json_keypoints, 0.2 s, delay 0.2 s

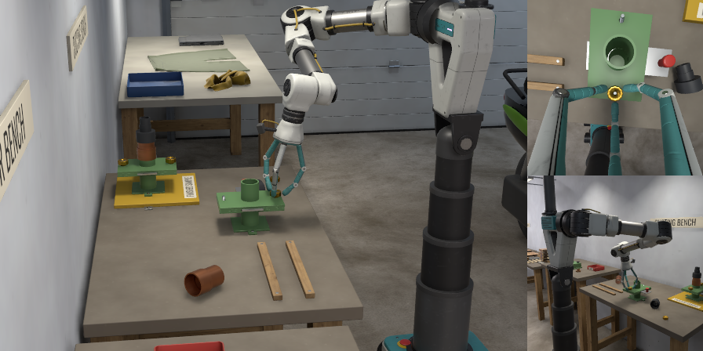R 487 -72 919, 21 -1 -98, -46 -89 -9, 35, tips 0 -24 199, 21 12 199, -21 12 199. Camera 921 1996 1707, -18 -93 -33, -98 19 0
{"arm": {"points": [462.6, -70.8, 1036.2, 500.1, -47.8, 921.2, 474.9, -96.7, 916.5], "thumb": [0.0, -23.8, 199.3], "index": [20.9, 12.1, 199.2], "middle": [-20.9, 11.9, 199.3]}}

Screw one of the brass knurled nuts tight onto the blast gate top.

{"arm": {"points": [461.5, -70.0, 1033.2, 496.8, -46.3, 917.7, 476.9, -97.4, 914.2], "thumb": [0.0, -23.7, 199.2], "index": [20.9, 12.2, 199.2], "middle": [-21.1, 11.9, 199.2]}}
